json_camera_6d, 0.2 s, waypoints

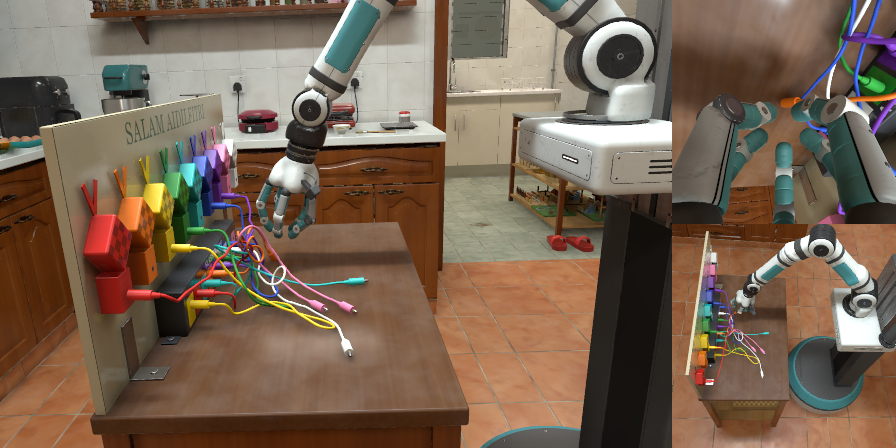R -109 7 1061, -26 90 35, -83 -39 40, 33, tips 0 -24 147, 24 -7 147, 14 20 146, -14 20 147, -24 -7 147. Base. Camera 1184, -4 -96 -28
{"arm": {"position": [-0.109, 0.007, 1.061], "rotation": [-0.495, 0.189, -0.848, -0.829, -0.393, 0.397], "gripper": 0.033, "thumb": [0.000, -0.024, 0.147], "index": [0.024, -0.007, 0.147], "middle": [0.014, 0.020, 0.146], "ring": [-0.014, 0.020, 0.147], "little": [-0.024, -0.007, 0.147]}, "base": [0.000, 0.000, 0.000]}

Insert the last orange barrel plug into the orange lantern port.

{"arm": {"position": [-0.113, 0.015, 1.061], "rotation": [-0.475, 0.227, -0.850, -0.841, -0.403, 0.362], "gripper": 0.032, "thumb": [0.000, -0.025, 0.146], "index": [0.024, -0.007, 0.147], "middle": [0.014, 0.020, 0.146], "ring": [-0.014, 0.019, 0.146], "little": [-0.023, -0.007, 0.147]}, "base": [0.000, 0.000, 0.000]}
